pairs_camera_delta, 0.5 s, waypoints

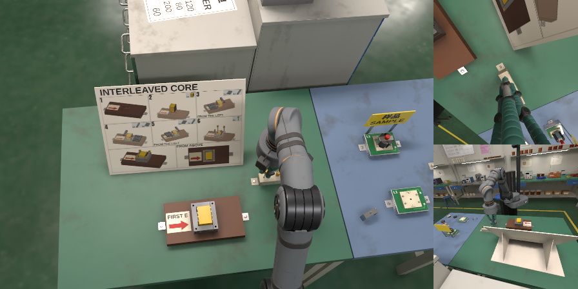R 150 79 1319, -5 44 90, -38 -84 39, 10. Base. Camera 2088, 5 -45 -89

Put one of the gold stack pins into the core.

position x=-55 y=+12 z=-55 rotation rx=-0.5 ry=+0.4 rz=-0.2 grip=-10
